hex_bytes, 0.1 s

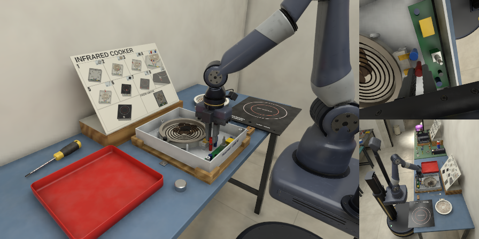R 109 403 658, 0 100 0, 78 0 -63, 15. Base. Camera 466, 0 45 89, 100 0 0

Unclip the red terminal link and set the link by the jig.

7D87EE72B800800800FF6800800800
